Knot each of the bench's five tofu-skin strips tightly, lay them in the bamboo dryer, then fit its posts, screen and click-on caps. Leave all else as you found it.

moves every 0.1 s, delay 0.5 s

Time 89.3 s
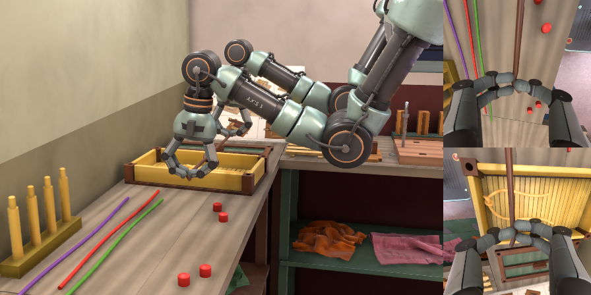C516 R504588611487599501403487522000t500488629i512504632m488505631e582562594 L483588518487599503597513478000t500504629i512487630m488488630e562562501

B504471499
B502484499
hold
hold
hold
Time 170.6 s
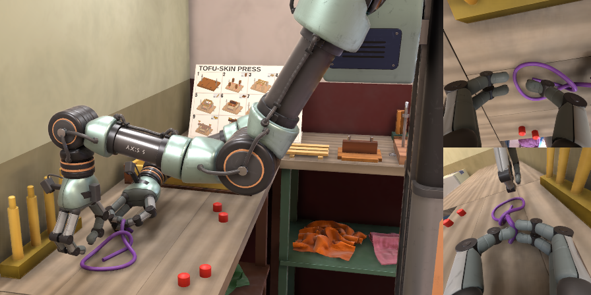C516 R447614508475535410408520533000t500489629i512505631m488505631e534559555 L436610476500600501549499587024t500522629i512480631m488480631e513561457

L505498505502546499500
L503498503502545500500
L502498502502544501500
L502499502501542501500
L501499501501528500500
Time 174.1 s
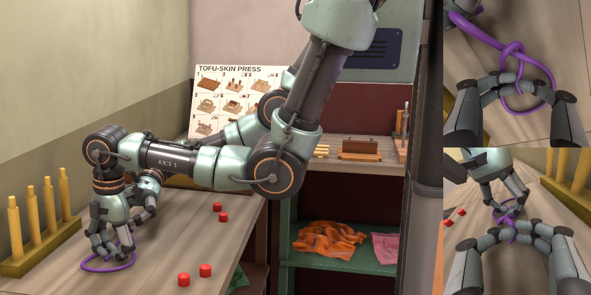C516 R447614509475535410408520533000t500489629i512505631m488505631e534559555 L445621487496600508576508436002t500510630i512491631m488490631e524565462

Lm500507497
hold
hold
hold
hold
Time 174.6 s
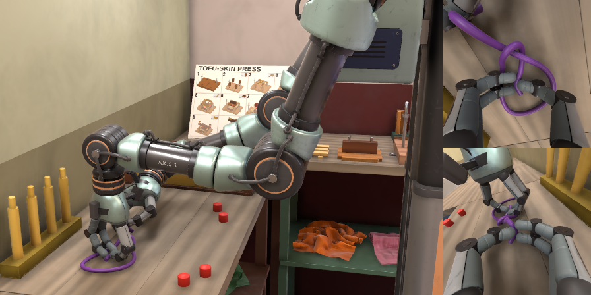C516 R447614509475535410408520533000t500489629i512505631m488505631e534559555 L445621487496600508576508436001t500509629i512491630m488491630e524565461

L504500497499497498500
R501498501 L504495497500495498500
R502494507504499498500 L503490498500494498500
R504489516510497497500 L501486499500493498500
R506483525516496497500 L500482500500493499500
R508480531520496498500 L500480500500494499500
R508478535522496498500 L499478499500494499500i500507497
R508477537523496497500 L498477497500493500500
R508476538524496496500 L496475496500493501500
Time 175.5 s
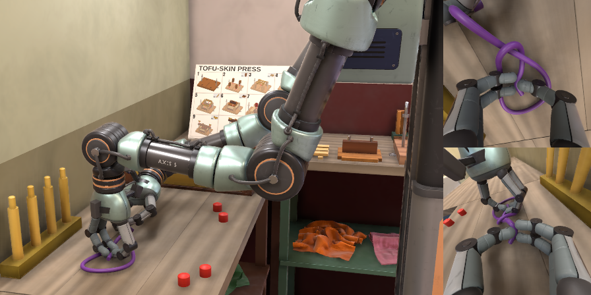C516 R447613510476537410408520533000t500489629i512505631m488505631e534560555 L446619486498600508580507441000t500509629i512491630m488491630e525565461

R508476538524496496500 L496474496499494501500t500493496
R508476538523496497500 L495475495498494501500
R509476538522496498500 L494477494498493501500
R509478538521496500500 L494479494498493501500
R509481537520496502500 L494481494498494502500
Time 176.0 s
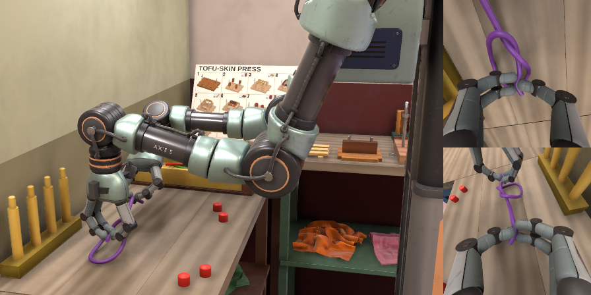C516 R450604527483567428406512533000t500489629i512505631m488505631e539562555 L445609486498600508587506451000t500509629i512492631m488491630e523564462

R510485539520497503500 L495483494500494504500
R511489540520497504500 L497485495502493505500
R511494535518497502500 L498488496501493504500
R509497531517498500500m500492495 L498490497499493502500
R506500523513499499500 L498492498498493501500
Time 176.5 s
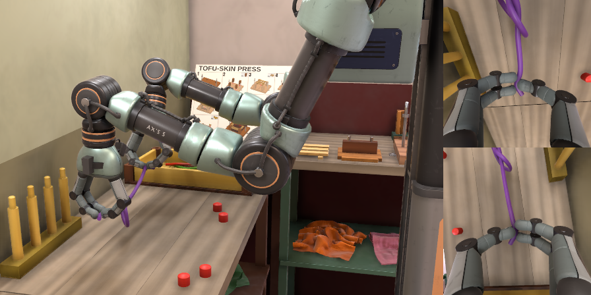C516 R454592548489591460405502530000t500489629i512505631m488505631e536561555 L442597483496600505592506462000t500509629i512492631m488492630e519563463

R504500516509500499500 L498493498498494501500
R503499508505500499500 L499495498499496501500
Ri500493496 Lm500506497
L501499498
R501499501
